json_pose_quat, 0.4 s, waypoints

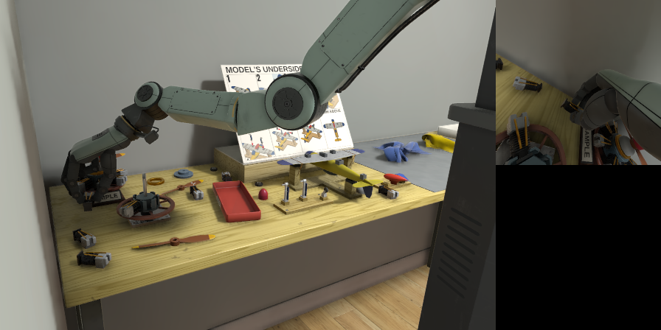R 440 602 857, 5 16 -99, -12 98 16, 15, tips 20 41 148, 31 74 149, 8 75 150, -14 51 68. Camera -414 446 1196, 92 -23 -31, -24 -97 2
{"arm": {"position": [0.440, 0.602, 0.857], "rotation": [0.027, -0.058, 0.995, 0.081], "gripper": 0.015, "thumb": [0.020, 0.041, 0.148], "index": [0.031, 0.074, 0.149], "middle": [0.008, 0.075, 0.150], "ring": [-0.014, 0.051, 0.068]}}

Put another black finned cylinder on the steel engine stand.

{"arm": {"position": [0.447, 0.563, 0.892], "rotation": [0.109, -0.185, 0.968, 0.128], "gripper": 0.000, "thumb": [0.023, 0.074, 0.135], "index": [0.028, 0.059, 0.144], "middle": [0.007, 0.058, 0.142]}}
